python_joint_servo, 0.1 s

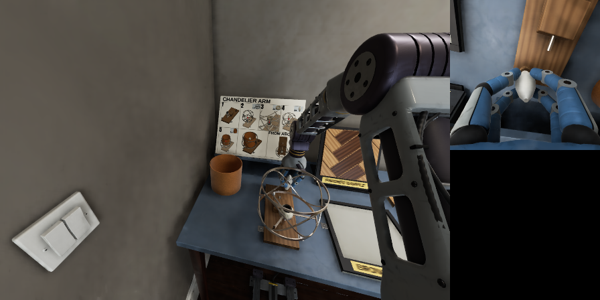R joints -6 44 89 1 47 -100, 905 64 76, 0 1 -100, -27 96 1, 14, tips 19 -13 146, 18 16 146, -18 12 146, -18 -11 146. Torso joints 416. Base. Camera 296 211 589, 83 20 -53, 23 -97 0
arm.servo_j([-0.099, 0.770, 1.545, 0.011, 0.821, -1.748])
arm.gripper.move(0.014)
arm.move_thumb(0.019, -0.013, 0.146)
arm.move_index(0.018, 0.016, 0.146)
arm.move_middle(-0.018, 0.012, 0.146)
arm.move_ring(-0.018, -0.011, 0.146)
torso.move(0.416)
base.move(0.000, 0.000, 0.000)

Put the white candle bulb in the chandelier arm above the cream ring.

arm.servo_j([-0.099, 0.758, 1.543, 0.010, 0.835, -1.747])
arm.gripper.move(0.000)
arm.move_thumb(0.019, -0.004, 0.143)
arm.move_index(0.018, 0.004, 0.142)
arm.move_middle(-0.018, 0.002, 0.142)
arm.move_ring(-0.018, -0.001, 0.142)
